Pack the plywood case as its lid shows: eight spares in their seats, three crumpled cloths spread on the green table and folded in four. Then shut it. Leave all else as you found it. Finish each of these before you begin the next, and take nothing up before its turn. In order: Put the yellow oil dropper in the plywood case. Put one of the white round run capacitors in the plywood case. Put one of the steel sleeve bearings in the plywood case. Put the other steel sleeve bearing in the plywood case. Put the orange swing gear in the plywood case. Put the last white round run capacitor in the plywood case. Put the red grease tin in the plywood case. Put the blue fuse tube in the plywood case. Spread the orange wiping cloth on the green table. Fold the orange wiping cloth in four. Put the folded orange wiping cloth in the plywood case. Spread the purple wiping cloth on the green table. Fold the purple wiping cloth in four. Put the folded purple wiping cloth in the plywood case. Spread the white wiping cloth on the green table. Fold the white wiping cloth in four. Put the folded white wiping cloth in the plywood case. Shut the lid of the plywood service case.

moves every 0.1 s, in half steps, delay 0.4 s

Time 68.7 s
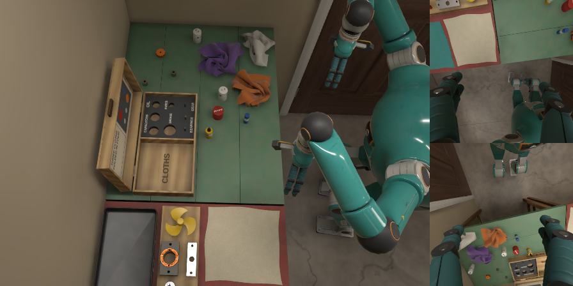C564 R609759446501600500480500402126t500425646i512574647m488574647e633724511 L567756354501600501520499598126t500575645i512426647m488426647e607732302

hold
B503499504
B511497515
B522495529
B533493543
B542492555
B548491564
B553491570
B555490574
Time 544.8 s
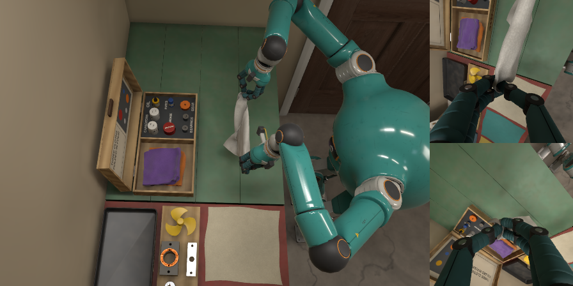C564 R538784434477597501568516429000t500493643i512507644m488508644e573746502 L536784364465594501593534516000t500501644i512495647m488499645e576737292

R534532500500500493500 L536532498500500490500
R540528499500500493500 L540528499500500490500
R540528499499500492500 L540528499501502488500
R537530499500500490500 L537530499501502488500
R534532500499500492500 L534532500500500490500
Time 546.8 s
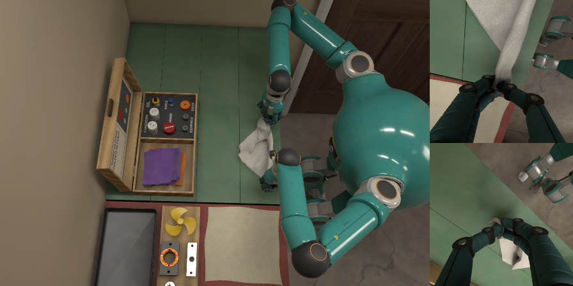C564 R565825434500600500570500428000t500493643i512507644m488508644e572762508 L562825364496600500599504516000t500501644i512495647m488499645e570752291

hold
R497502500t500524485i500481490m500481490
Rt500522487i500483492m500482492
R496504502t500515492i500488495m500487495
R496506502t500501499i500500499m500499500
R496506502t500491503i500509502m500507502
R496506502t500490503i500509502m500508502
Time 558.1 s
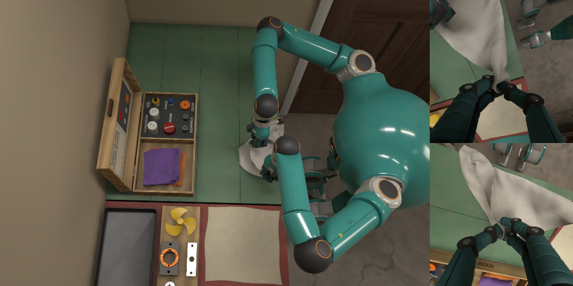C564 R551808404500600500530500405000t500495645i512506648m488498644e559753479 L561806367500600500592500461000t500501644i512495647m488499645e571743294

R521446537500518500500 L505450513
R522444535501518498500 L505450513500496500500
R523444533501518498500 L507450515e505474518
R524444532500518500500 L507450515498496499500e506472519
R524444532500520500500 L507448515498496499500e506472519
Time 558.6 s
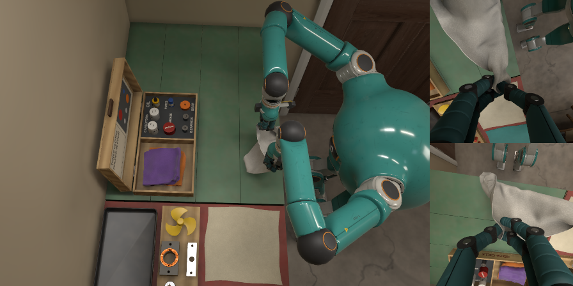C564 R556793413500600500515500401000t500495645i512506648m488498644e565744487 L562792371500600500594500465000t500501644i512495647m488499645e572737298

R524442532501520498500 L508444516500494500500
R524442529501522498500 L508442516500494500500
R526446526500522500500 L508446516500494500500
R521454522500518500500 L506456512
R516466516501512498500 L506468509500498500500
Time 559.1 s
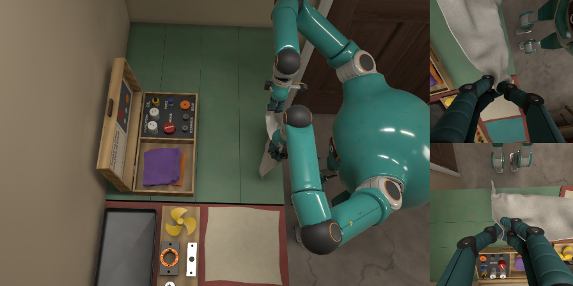C564 R563778422500600500497500400000t500495645i512506648m488498644e573737494 L564778375500600500595500469000t500501644i512495647m488499645e573730303

R507484507501508498500 L502486504
L500496500
R500500500t500532477
hold
hold
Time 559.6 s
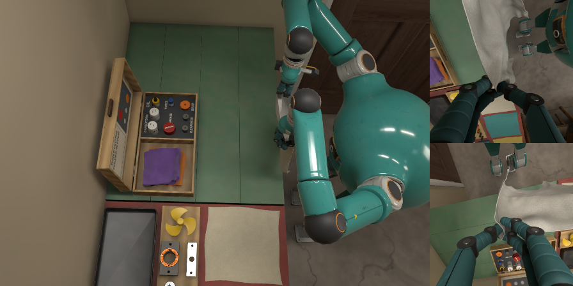C564 R568766428500600500482500402000t500496645i512506648m488498644e578733497 L565767379500600500596500472000t500501644i512495647m488499645e574726307

hold
hold
hold
hold
hold
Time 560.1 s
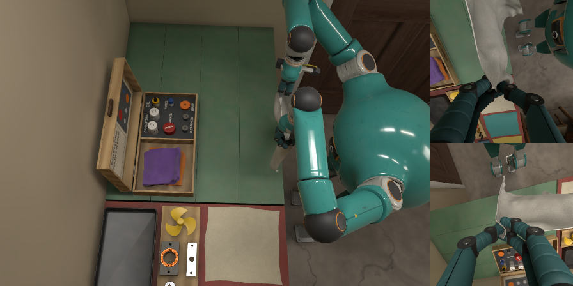C564 R568766428500600500481501402000t500496645i512506648m488497644e578733497 L565767378500600500596500472000t500501644i512495647m488499645e574726307

hold
hold
hold
hold
hold
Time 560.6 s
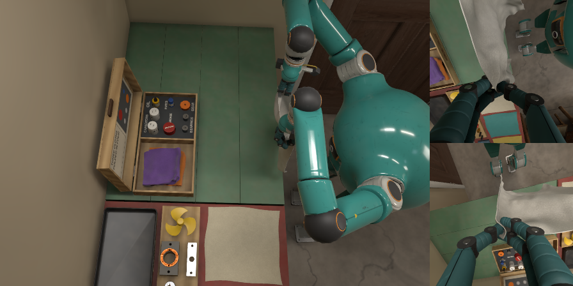C564 R568766428500600500481500402000t500496645i512506648m488497644e578733497 L565767378500600500596500472000t500501644i512495647m488499645e574726307

hold
hold
hold
hold
hold
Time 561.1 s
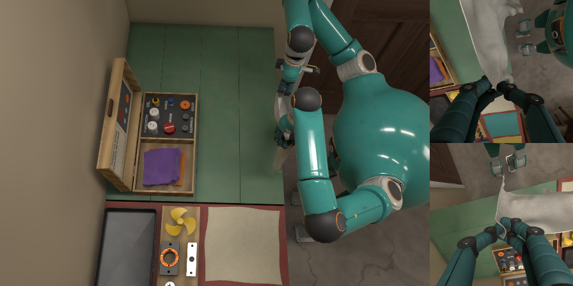C564 R568766428500600500481500402000t500496645i512506648m488497644e578733497 L565767378500600500596500472000t500501644i512495647m488499645e574726307

hold
hold
hold
hold
hold
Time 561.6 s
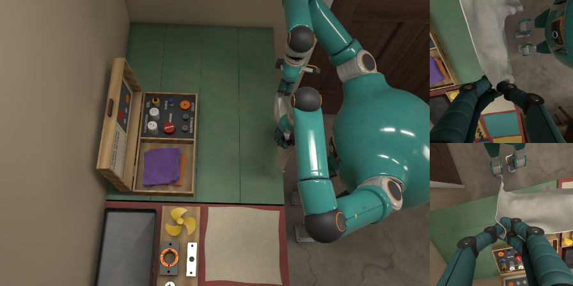C564 R568766428500600500481500402000t500496645i512506648m488497644e578733497 L565767378500600500596500472000t500501644i512495647m488499645e574726307

hold
hold
hold
hold
hold
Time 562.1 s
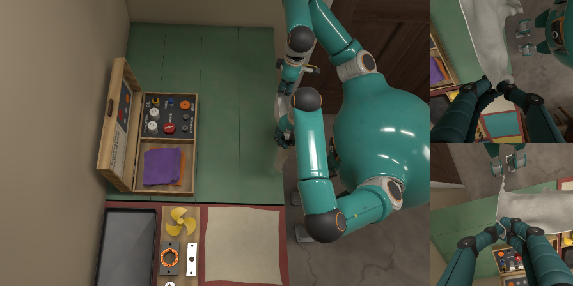C564 R568766428500600500481500402000t500496645i512506648m488497644e578733497 L565767378500600500596500472000t500501644i512495647m488499645e574726307

hold
hold
hold
hold
hold
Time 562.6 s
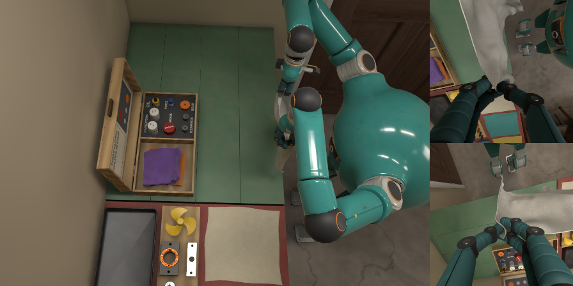C564 R568766428500600500481500402000t500496645i512506648m488497644e578733497 L565767378500600500596500472000t500501644i512495647m488499645e574726307

hold
hold
hold
hold
hold
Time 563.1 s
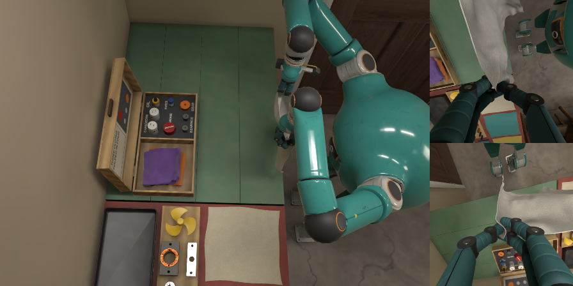C564 R568766428500600500481500402000t500496645i512506648m488497644e578733497 L565767378500600500596500472000t500501644i512495647m488499645e574726307

hold
hold
hold
hold
hold
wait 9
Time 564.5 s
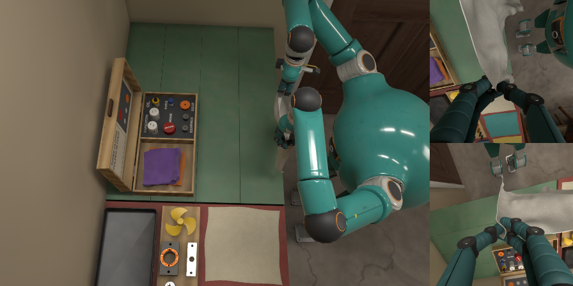C564 R568766428500600500481500402000t500496645i512506648m488497644e578733497 L565767378500600500596500472000t500501644i512495647m488499645e574726307

hold
hold
hold
hold
hold
hold
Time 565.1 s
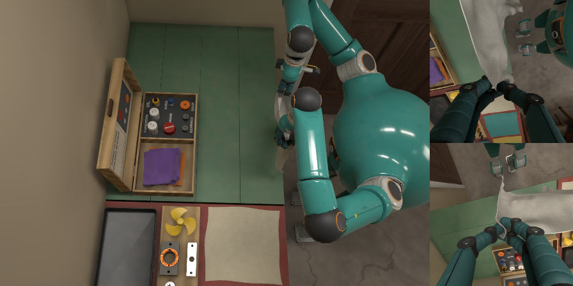C564 R568766428500600500481500402000t500496645i512506648m488497644e578733497 L565767378500600500596500472000t500501644i512495647m488499645e574726307

hold
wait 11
R504504501500492500500e505498503 L504502501
R509506501500482500500 L510506500
R515508503499474502500 L516508499e507496493
R518510503499468502500 L516510499
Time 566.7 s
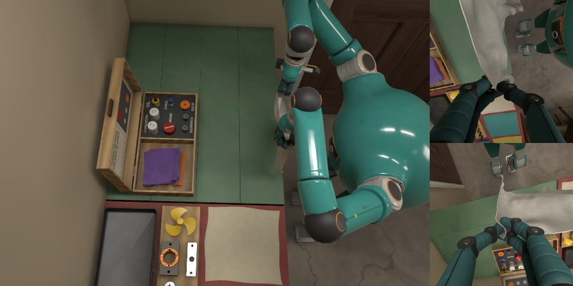C564 R568766428500600500481500402000t500496645i512506648m488498644e578733497 L565767378500600500596500472000t500501644i512495647m488499645e574726307

R516514502500466500500 L514514500
R510516502500468497500 L510518500
R503524502498472499500 L503524500
R493532503500476500500 L496532499
R482542502500484500500 L483540500
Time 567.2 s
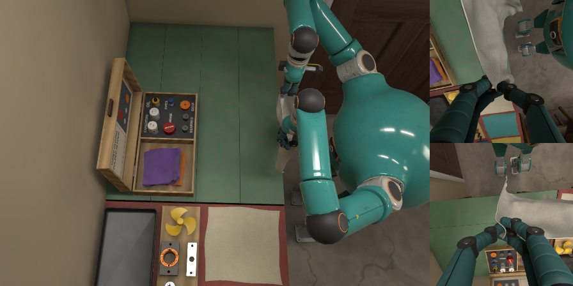C564 R571768428499600500502500400000t500496645i512506648m488498644e578734498 L569769378500600500596500472000t500501644i512495647m488499645e575726306

R472546502500490500500 L470544501
R464546502e492520504 L463546501e488518496
R463542501500500500500 L463544501
R463540501500504500500 L463540501502502501500
R460542501 L460540501
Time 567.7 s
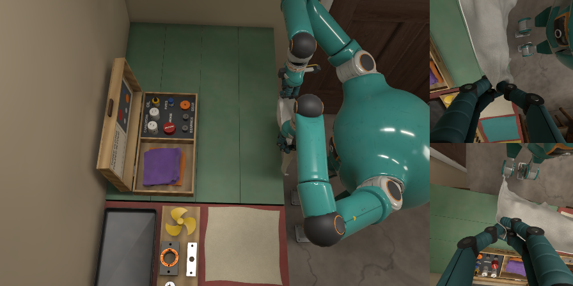C564 R570776429500600500523500403000t500496645i512506648m488498644e575740500 L567777378500600500596500472000t500501644i512495647m488499645e572730305

R457542502502504501500 L458540500500502500500
R460542501 L460542501500502500500
R460540501499504502500 L460542501500502500500
R460540501 L460540501500502500500
R460542501500504500500 L460540501e489518502
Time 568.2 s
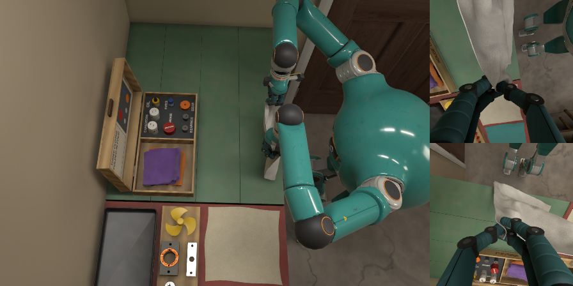C564 R559788429501600500522500402000t500496645i512506648m488498644e572746500 L557788378500600500596500471000t500501644i512495647m488499645e568736305

R461542500 L460540501502502501500
R460540501500504500500 L463540501502504501500
R459540503e490516493 L461540500
R460540501500504503500 L460540501500502500500
R460540501500508503500 L459540503500502500500
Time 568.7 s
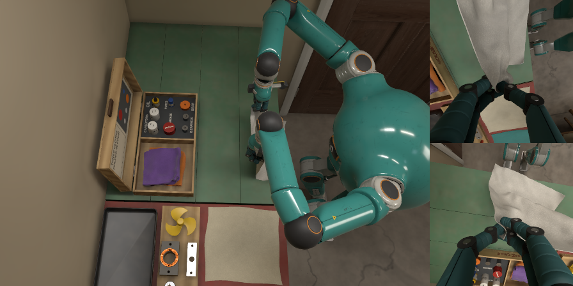C564 R548799429501600500519500402000t500496645i512506648m488498644e569753499 L546799378501600500595499470000t500501644i512495647m488499645e564742307

R460540501500510500500 L457540502499504502500
R459540503500510500500 L458538500499504502500
R457538502500510500500 L458538500500504500500
R458538500499510502500 L457538502502504501500
R458540500499510502500 L457538502502506501500
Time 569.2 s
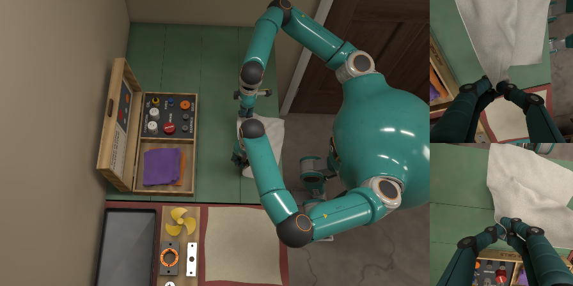C564 R537810429500600500514500401000t500496645i512506648m488498644e566758497 L535810379501600500595499467000t500501644i512495647m488499645e560749309

R459538503502510501500 L458538500e490518515
R459538503502510501500 L458538500500504500500
R458538500499512502500 L459538503500506500500
R458540500499514502500e488516482 L459538503500506500500
R460540501500514500500 L460538501500508500500
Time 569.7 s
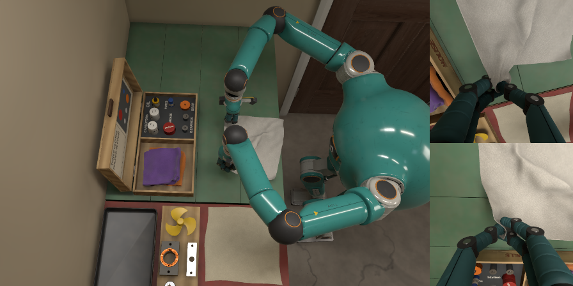C564 R526820429500600500504500400000t500496645i512506648m488498644e562764494 L524821379500600500593500463000t500501644i512495647m488499645e556756313

R467530501500512500500 L468532500500508503500
R479522502500508500500 L478524499500506503500
R490512500500504503500 L490512500
L497504500
hold
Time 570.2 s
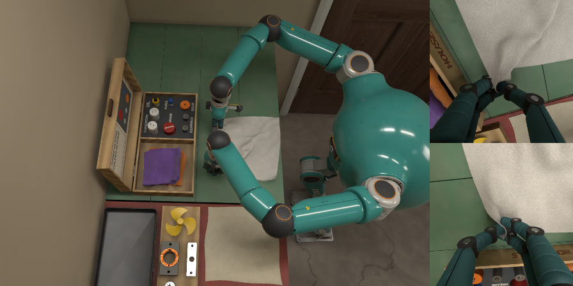C564 R515830429501600500493500400000t500496645i512506648m488498644e559769489 L513831379501600500591499458000t500501644i512495647m488499645e553762318

hold
hold
hold
hold
hold
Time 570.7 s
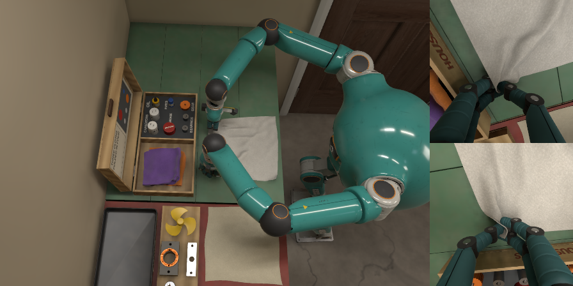C564 R513833430500600500490500400000t500496645i512506648m488498644e559770488 L511833379500600500590500457000t500501644i512495647m488499645e553763319

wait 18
R499502502t500530479i500473484m500482489 L497500498
R498504506t500520488i500482490m500491495 L495500494t500471479i500528483
R498504513t500497498i500501497m500510501 L494502488t500479486i500521488m500515491
R498502520t500495501i500501499m500510503 L493500485t500494496i500508495m500503497
R500504524t500485501i500509499m500519503 L493500485t500513501i500491499m500487501
R500504527t500490502i500506500m500513503 L495500487t500508502i500498499m500493501
R499500526t500486500i500513500m500518501 L497500483500496500500t500518502i500490499m500484502
R499498526t500497500i500504500m500504500 L498498482500492500500t500509501i500495500m500492501
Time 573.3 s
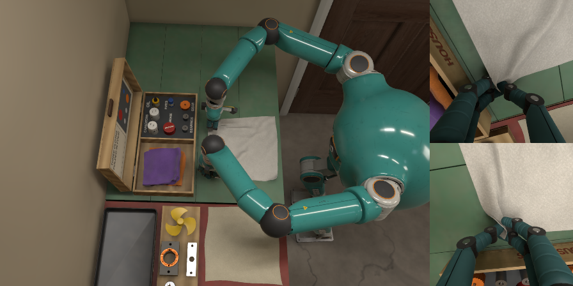C564 R513833432499600500490500400000t500494644i512508646m488504644e560770490 L509833377500600500590500457000t500501644i512494648m488499645e553763318

R500496524t500494500i500507500m500504500 L498496479500490500500t500512500i500488500m500488500
R499492522m500501500 L499494477500488500500t500503500i500496500m500496500
R502488518t500496500i500504500 L499492477500486500500t500506500i500493500m500494500
R503484517t500497500i500503500m500502500 L501488478500484500500m500496500
R504480512 L502482484500482500500t500504500i500495500m500496500
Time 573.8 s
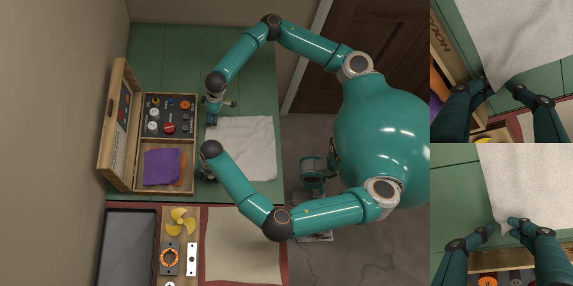C564 R513833439500600500490500400023t500480646i512519647m488521647e562770495 L509833372500600500592500461017t500518645i512484646m488484646e554763315

R504478508i500502500m500502500 L502478487500482500500m500497500
R507476505 L505478493498482499500
R508476503500498500500t500499500e505480506 L505476496498482499500t500501500i500498500m500498500
R509476504 L506474499500482500500t500501500i500499500m500499500e506478499
R509476504t500499500i500501500m500501500 L507474497500482500500t500502500i500499500m500499500
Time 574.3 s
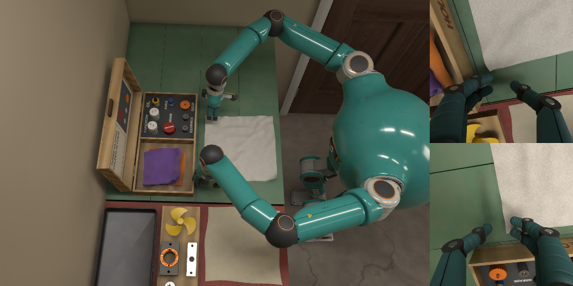C564 R513829443500600500490500400031t500475646i512523647m488523647e564768498 L509829367500600500597501475030t500524645i512477646m488477646e556761310

R508474503501498498500 L507474497500482500500t500501500
R508476503t500499500i500501500m500502500 L505476496501482498500t500501500i500499500m500499500
R508476503498498499500i500501500 L504474498500482500500t500501500
R508478503 L504476498500482500500
R506482502500498500500 L506480499500484500500
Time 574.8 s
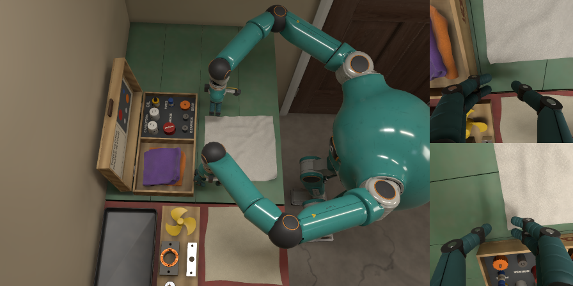C564 R516822444500600500492500400033t500474646i512525647m488525647e566764499 L510822367500600500600500492034t500526645i512475646m488475647e558757310

R504486501 L504486498500488500500
L501492498
L500498500
hold
hold
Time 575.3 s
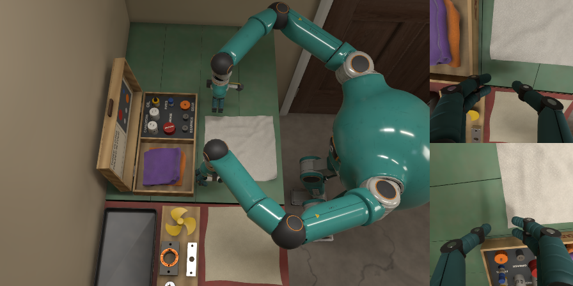C564 R517817444500600500493500400035t500474646i512525647m488526647e567762500 L512817366500600500600500507035t500527645i512475646m488475647e559754309

R509500494t500499500i500501500 L499500509500492500500i500499500m500499500
R519500487t500498500 L500500517500482500500t500501500i500498500m500498500
R527500480500498500500 L499500526500474500500
R532500476i500502500m500501500 L498500528500468500500t500502500
R534498473500498500500i500501500 L498500530500466500500t500501500
R534498473t500499500i500502500m500502500 L499500533500466500500t500501500i500499500m500499500
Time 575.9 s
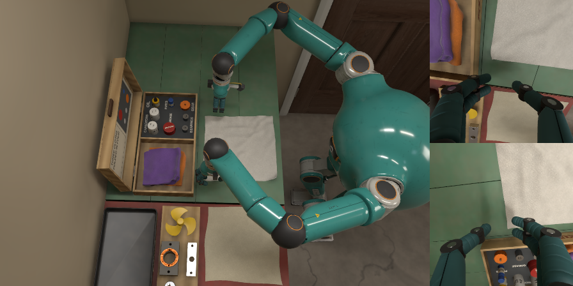C564 R519817443500600500493500400036t500473646i512526647m488526647e567762500 L512816368500600500599500514036t500527645i512474647m488474647e558753310

R536500474500498500500i500501500 L499500533500466500500
R536500474498498499500t500499500i500501500 L499500533500466500500t500501500i500499500m500499500
R534500473498498499500e500492497 L500500532500466500500i500499500m500499500
R534500473500496500500t500499500i500501500m500501500e497490493 L500502532500466500500t500501500i500499500m500499500
R536500474 L498502530500466500500t500501500i500499500m500499500
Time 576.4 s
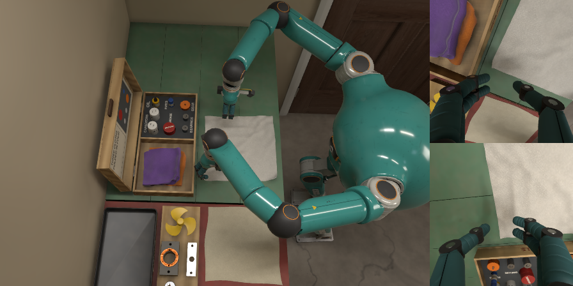C564 R529816436500600500495500400039t500471646i512528647m488528647e567761500 L511817376500600500590500543039t500529646i512472647m488472647e556753317

R536500474t500498500i500502500m500502500 L498502530500468500500t500502500i500498500m500498500
R536500474498498499500 L498502530502466501500m500499500
R536502474 L498502530502466501500m500498500
R540504472500498500500 L499504533500466500500m500499500
R545506468500498500500t500499500i500501500m500501500 L497506535500466500500t500501500i500499500m500499500e497496535
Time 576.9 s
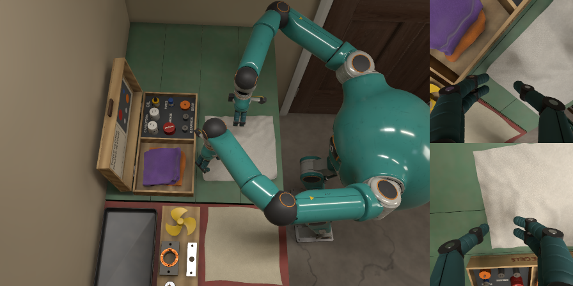C564 R538816429500600500497500400042t500470646i512529647m488529647e566760498 L510817384501600500573500569042t500530646i512471647m488471647e554753325

R549508466 L499508536500466500500m500499500
R550510464498498499500t500498500i500502500m500502500 L499508536500468500500t500501500i500499500
R550510464498496499500i500501500e489494478 L499510533500466500500t500501500i500499500m500499500
R551510465i500502500 L500512532500466500500t500502500i500498500m500498500
R549512469500498500500i500501500 L499512529500466500500
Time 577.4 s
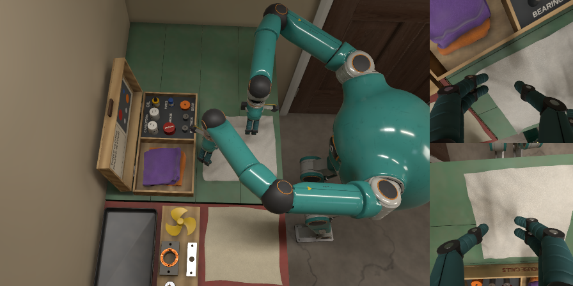C564 R549818422500600500499500400045t500468646i512530647m488530647e564760495 L510818393500600500547500588045t500532646i512470647m488470647e553752333

R544514469 L499512529499468502500t500501500i500499500m500499500
R540522472498498499500 L499524529499468502500
R537530475 L500534532499470502500
R526534484498498499500 L500538524498474499500
R513530492497498500500 L500532514497482500500
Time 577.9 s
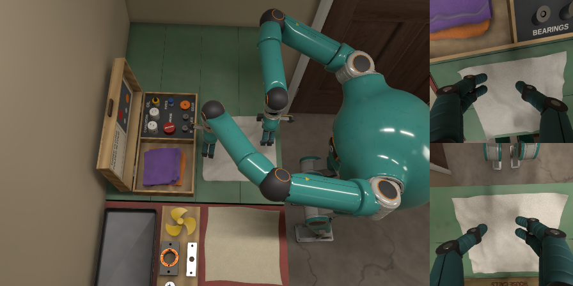C564 R562821413500600500501500400048t500467646i512532647m488532647e560759487 L510821402500600500517500598048t500533645i512468647m488468647e553754342

R505518496 L499520504499490502500
hold
L500500500
hold
hold
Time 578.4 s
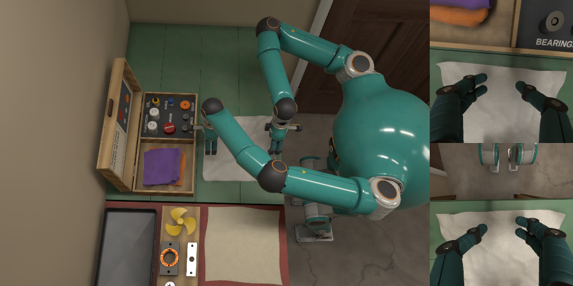C564 R568828409500600498503498400048t500467646i512532647m488532647e558763483 L509829407500600498497502600048t500533645i512468647m488468647e552759348

R499506502 L500506500
R497514500 L498512499
R497520500 L497520500
R500522500 L497522500
R500520500 L497518500
R500514500 L497512500
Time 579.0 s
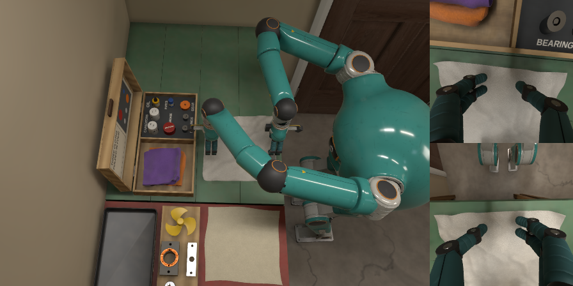C564 R568829409500600498503498400048t500467646i512532647m488532647e558764484 L509830407500600498497502600048t500533645i512468647m488468647e552759348

R500508500 L498508499
hold
L500500500
hold
hold
